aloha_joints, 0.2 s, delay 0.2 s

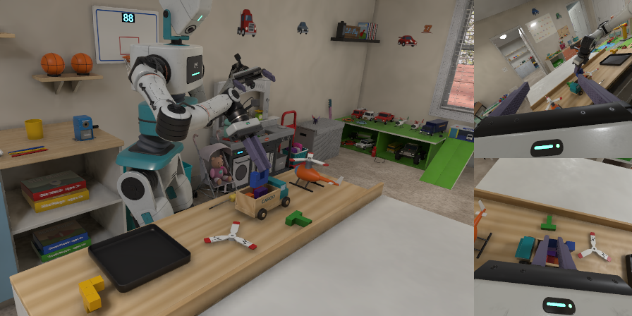R joints 62 53 -74 132 -148 104 99, 468 -273 164, 57 -32 -76, -49 -87 -1, 22. L joints 6 21 32 137 -80 86 -47, 378 172 373, 48 -87 -11, -84 -42 -33, 128. Torso joints 366. Base. Camera 547 -1340 574, -15 93 -34, 98 18 6
[0.102, 0.374, 0.564, 2.398, -1.403, 1.494, -0.814, 1.00, 1.074, 0.923, -1.298, 2.301, -2.579, 1.814, 1.719, 0.17, 0.366, 0.000, 0.000, 0.000]

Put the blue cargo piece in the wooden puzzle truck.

[0.102, 0.373, 0.564, 2.399, -1.403, 1.494, -0.814, 1.00, 1.077, 0.919, -1.345, 2.280, -2.587, 1.816, 1.783, 0.00, 0.366, 0.000, 0.000, 0.000]
